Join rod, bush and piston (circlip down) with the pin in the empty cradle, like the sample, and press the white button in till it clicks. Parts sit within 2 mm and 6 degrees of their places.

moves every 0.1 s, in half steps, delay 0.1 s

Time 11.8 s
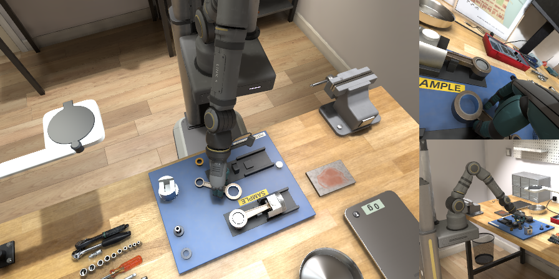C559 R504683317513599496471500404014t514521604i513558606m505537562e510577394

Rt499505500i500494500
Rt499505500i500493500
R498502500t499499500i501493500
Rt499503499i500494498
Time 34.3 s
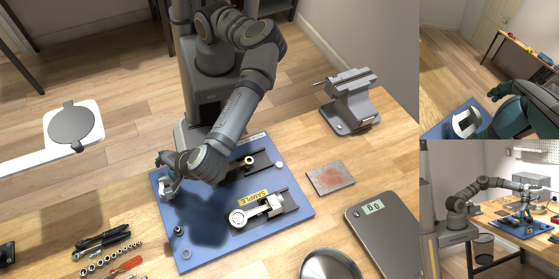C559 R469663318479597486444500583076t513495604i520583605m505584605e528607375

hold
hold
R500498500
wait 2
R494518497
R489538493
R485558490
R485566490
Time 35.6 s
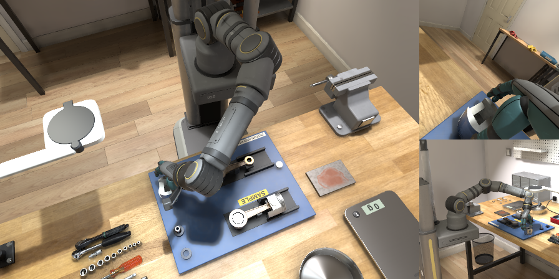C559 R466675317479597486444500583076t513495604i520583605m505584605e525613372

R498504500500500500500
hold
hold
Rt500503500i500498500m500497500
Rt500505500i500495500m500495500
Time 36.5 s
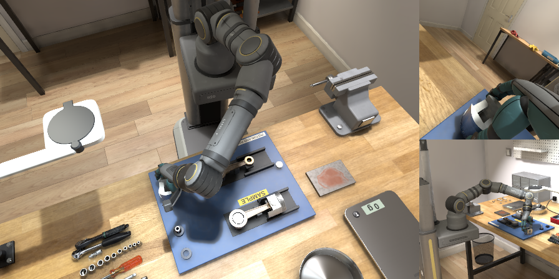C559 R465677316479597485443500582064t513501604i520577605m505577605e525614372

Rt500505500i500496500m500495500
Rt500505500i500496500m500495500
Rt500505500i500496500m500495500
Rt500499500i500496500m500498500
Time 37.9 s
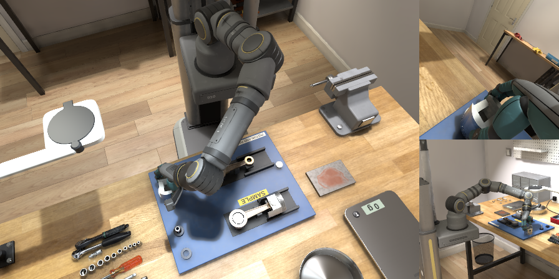C559 R466677316480597484438500578049t513508604i520570605m505570605e527612373

R498496502500452500500
R498496500500450500500
R498498500500448500500
R498496502500448500500
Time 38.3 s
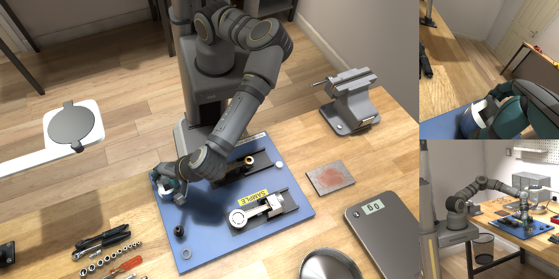C559 R465676316485597479420500559049t513508604i520570605m505570605e532607378

R498496502500450502500
R498496502500450502500
R498498500500450500500
R498498500500450500500
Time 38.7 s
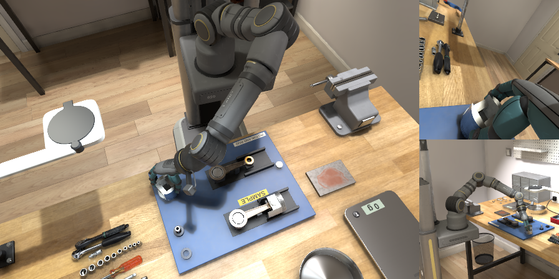C559 R465676316490597476407500537049t513508604i520570605m505570605e534601382

R498498500500448500500
R498498500500448500500
R498498500500448500500t503526495
R498498498500450500500
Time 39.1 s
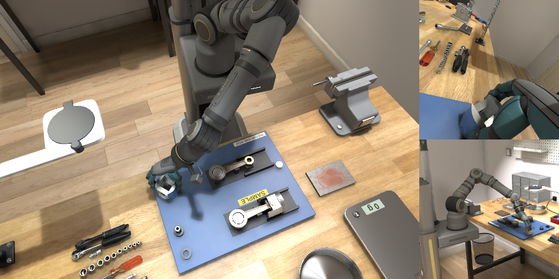C559 R465676316499597474400500505049t513508604i520570605m505570605e532594386

R498498498500450500500
R498498498500450500500
R498498498500450500500
R498498498500448500500
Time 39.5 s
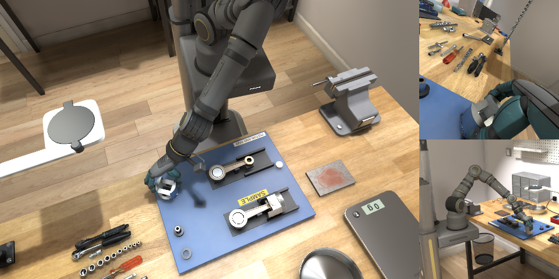C559 R465676316506597475403500477049t514508604i520570605m505570605e525586389

R498498498500448498500
R496498498500448498500
R498496498498450498500
R498496498498450500500t501526495
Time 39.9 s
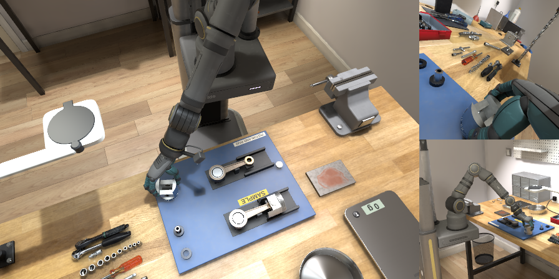C559 R465676316513597478414501450049t514508604i520570605m505570605e512579391

R498496498498450500500
R498496498498448500500
R498496498500448500500
R498496496498448498500
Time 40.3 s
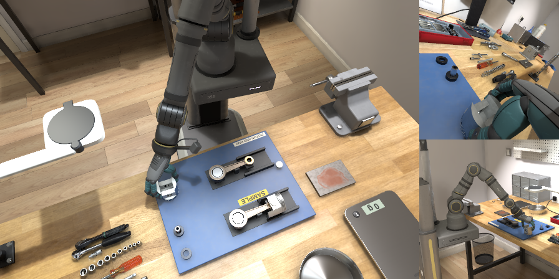C559 R465677316519597483431500427049t514508604i520570605m505570605e494576395

R500496496500448498500
R498496496498450498500
R498494496498450498500
R498494496498450498500
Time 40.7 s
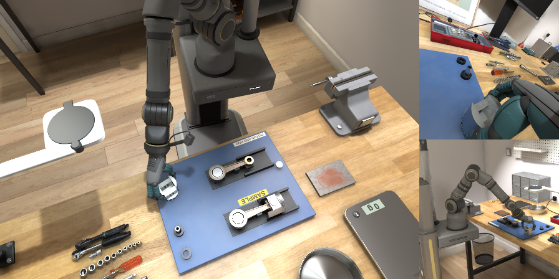C559 R466677316523597490456501410049t514508604i520570605m505570605e474578402

R498494496498450498500
R498494496498450498500
R498494496498450498500t500525495
R498496496498448498500
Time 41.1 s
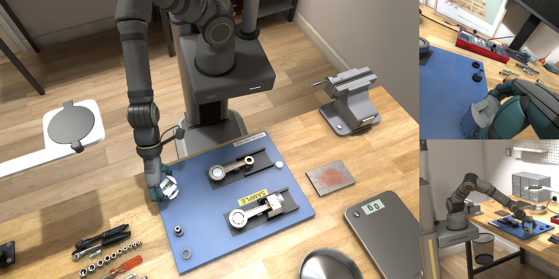C559 R465676316525597496483500401049t514508604i520570605m505570605e455588409

R498498496498448498500
R500500498500450498500
R500500498500454498500
R502504498500464500500
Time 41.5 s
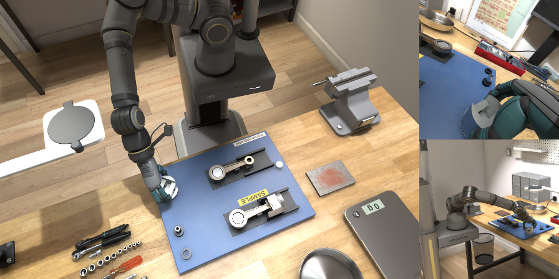C559 R465676316526597503512500401049t513508604i520570605m505570605e444602413

R502506498500474500500e483546494
R502506500500484500500
hold
hold
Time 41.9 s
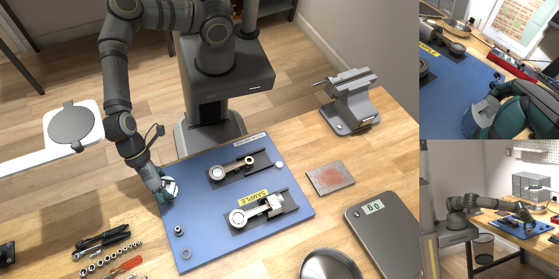C559 R465677316525597507529500404049t512508604i520570605m505570605e440611412

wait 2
Rt501513499i499493500m500493499
Rt500499500i500499500m500499500
Ri500501500m500501500
Rt500499500i500502500m500502500
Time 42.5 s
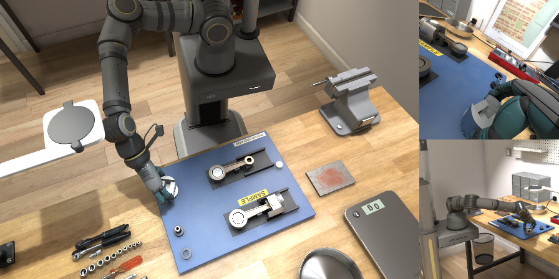C559 R465677316525596508530500405051t512507604i520570606m505570605e440611412

Rt500499500i500503500m500503500
Rt500498500i500503500m500503500
Rt500493500i500508500m500508500
Rt500489500i500510500m500512500
Rt500492500m500508500
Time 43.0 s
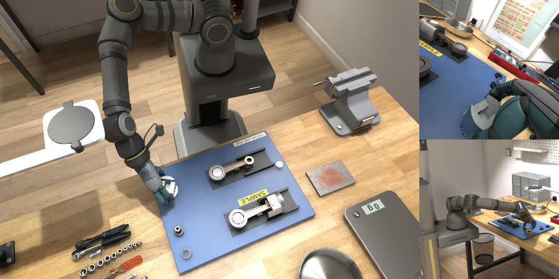C559 R465677316525596508530500405060t512503604i521575606m505576605e440611412

hold
hold
hold
R502500500498502504500
R502500500496506515500
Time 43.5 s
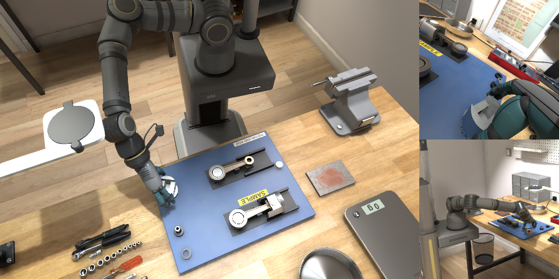C559 R465677316525596508530500405076t512495604i521583606m505584605e440611412

R504500500493510525500
R506500499491514533500
R508502499490516539500
R508502501491518543500
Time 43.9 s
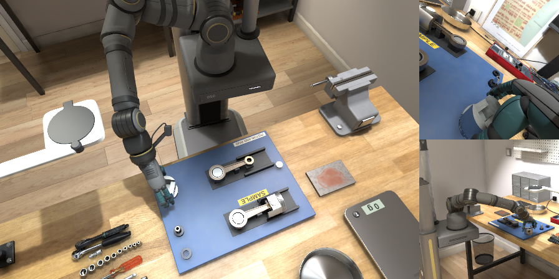C559 R465677316512599503524500403076t512495604i521583606m505584605e443604412

R508504501493518543500
R506502501494516541500
R504500502494516537500
R504494500495514531500
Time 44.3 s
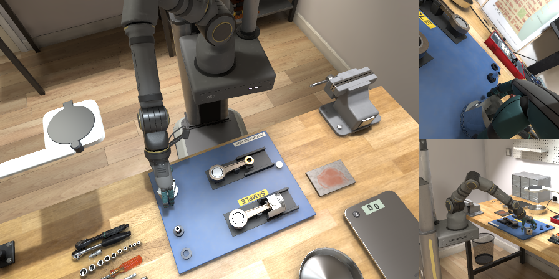C559 R466679316488599499515501401076t512495604i521583606m505584605e460585404

R502488498495512525500
R502486496496510521500
R500490496496508521500
R502492496497510525500
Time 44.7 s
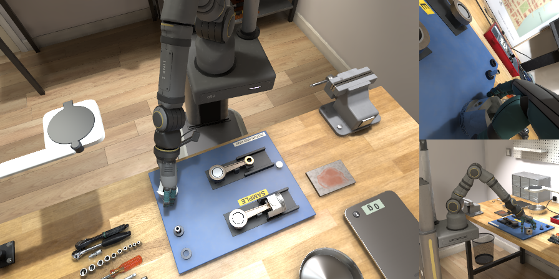C559 R466679316475597498509500400076t512495604i521583606m505584605e486576396

R502496498499512530500
R502496496498514536500
R502498496500516542500
R503496494499518546500
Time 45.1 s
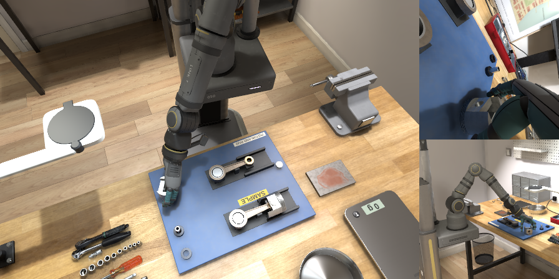C559 R466679316460592500502501400076t512495604i521583606m505584605e508579390

R505494493501518548500
R505494493501518546500
R505496493500514540500
R504498496501512532500
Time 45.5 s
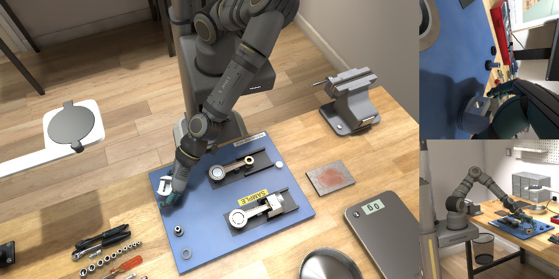C559 R466678316439579506491501400076t512495604i521583606m505584605e532591388

R502500498502508522500
hold
hold
hold
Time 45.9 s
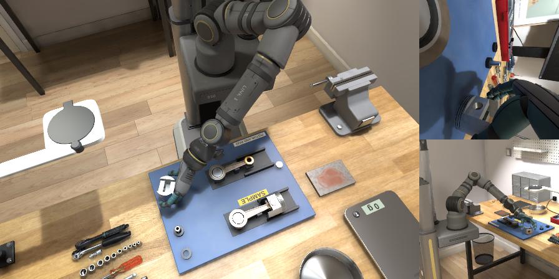C559 R466678315430571509487500401076t512495604i521583606m505584605e542601389

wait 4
R498500500
hold
hold
Rt500506500i499496500m500495500
hold
Ri500496500m500495500
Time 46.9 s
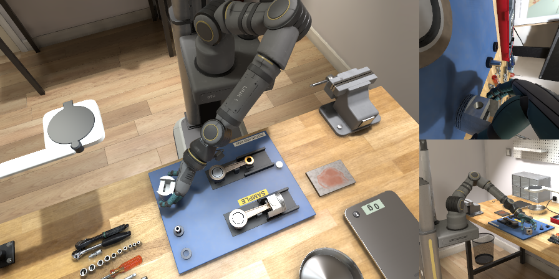C559 R466678316430571510487500401070t512498605i520581606m505581605e542601389

Rt500505500i500496500m500495500
Rt500505500i500496500m500495500
Rt500505500i500496500m500495500
Rt500505500i500496500m500495500
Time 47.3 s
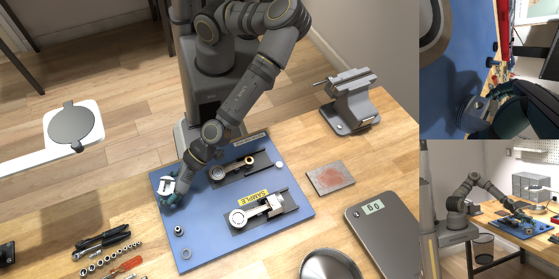C559 R466678316430571510487500401060t512503604i520576606m505576605e542601389

Rt501500500i500496500m500495500
Rt500499500i500496500m500495500
Ri500496500m501500500
Ri500496500m500501500
Rt500501500i500501500m500499500
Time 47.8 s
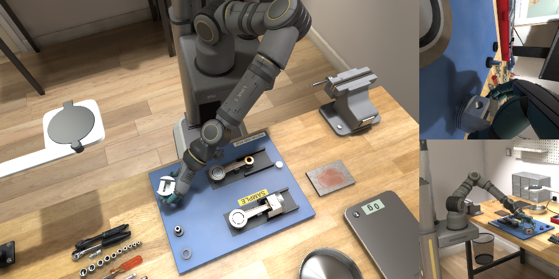C559 R466678315430571510487500401054t513504604i520571606m505570606e542601389

Rt501512500i500497500m500494499
Rt501523498i499491499m500489498
Rt502529495i499486498m500486496
hold
R500490500500500496500t502528495i499485498m499484496
R500470500499498492500
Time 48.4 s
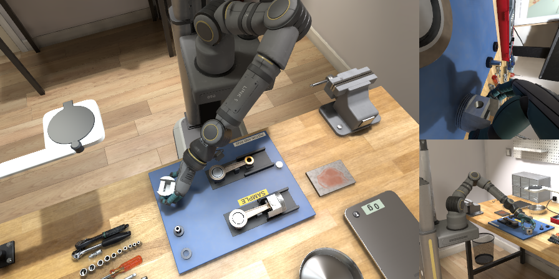C559 R466678316430571510487500401050t513507604i520570605m506569605e542601389

R502450504498496484500
R509436507497494472500
R519434510496490460500
R532440515495490454500
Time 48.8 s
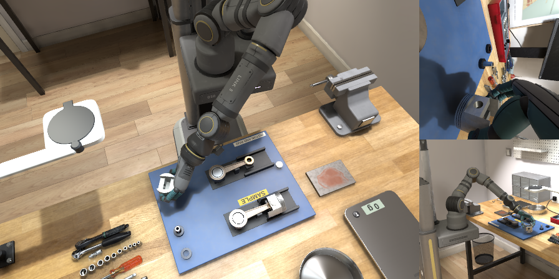C559 R467672316435576508489501401050t513507605i520569605m505569605e536591392

R542454518495488452500
R550470521497488452500
R553482523499488452500
R552488521499488452500
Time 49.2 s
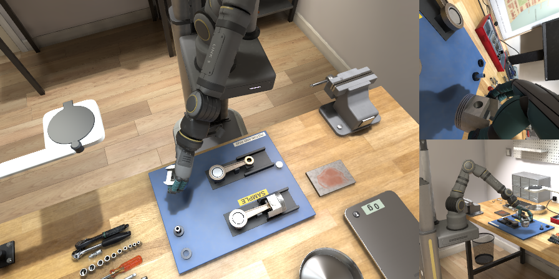C559 R474665319457590503495501400050t513507605i520569605m505569605e516574401

R550492519499488456500
R548492517499488456500e423488534
R550496519500488458500
R554498518501488454500
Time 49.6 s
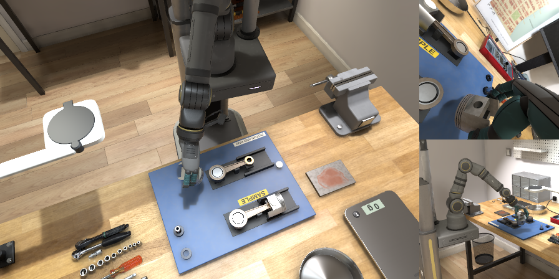C559 R482664322481598501501501400050t513507605i520569605m505569605e499569408

R556500518503486451500
R560502520505486449500t500529495m500486497
R562502520505484449500
R567502521505484449500
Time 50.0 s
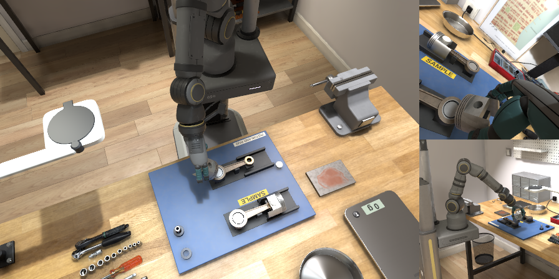C559 R492665326506600502509501400050t513507605i520569605m505569605e491569411

R569502521507484449500
R573504522507484449500
R577506526509482451500
R584506529511482453500
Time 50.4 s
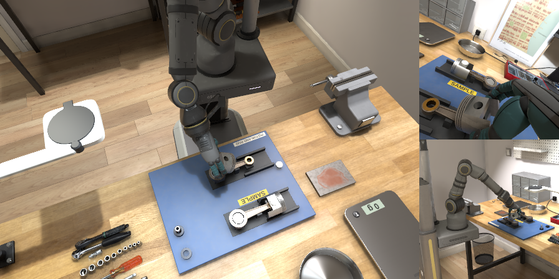C559 R504665330532594507519501402050t511507605i520569605m505569605e486570410

R592508530511480455500
R594520532513480456500t503529495
R592536530514480458500
R569550523513484466500
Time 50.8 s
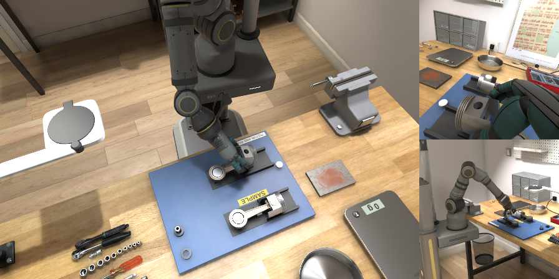C559 R519666335554583517529501404050t511507604i520569605m505569605e480573406

R544556513509488475500
R519546506504492485500
Rt504529495
hold
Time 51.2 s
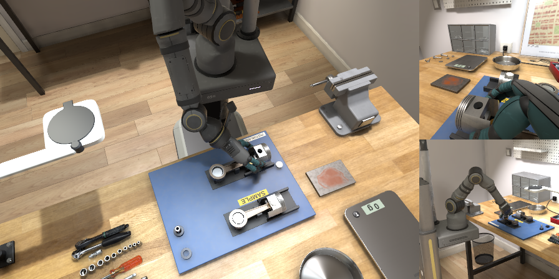C559 R528674338565572526537501407050t511507605i520569605m505569605e472582396

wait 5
R500498500
hold
hold
R500500498502500498500
